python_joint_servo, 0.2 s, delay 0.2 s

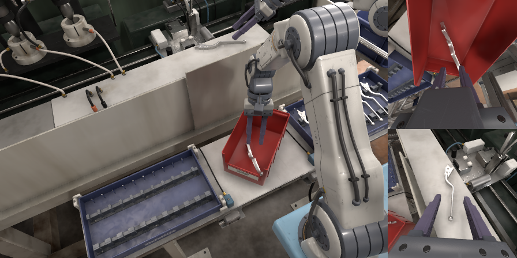R joints -7 56 44 43 57 110, 949 33 301, 36 61 -70, 86 -50 0, 49. L joints -12 39 106 -10 57 -11, 625 145 128, -31 21 -92, -51 -86 -3, 27. Torso joints 748. Camera 239 444 846, 58 -16 -80, -41 -91 -11
right.servo_j([-0.118, 0.978, 0.775, 0.744, 0.990, 1.919])
right.gripper.move(0.049)
left.servo_j([-0.215, 0.676, 1.848, -0.171, 0.988, -0.189])
left.gripper.move(0.027)
torso.move(0.748)

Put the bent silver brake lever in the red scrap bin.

right.servo_j([-0.118, 0.979, 0.774, 0.744, 0.991, 1.920])
left.servo_j([-0.130, 0.701, 2.030, -0.063, 0.601, -0.094])
left.gripper.move(0.035)
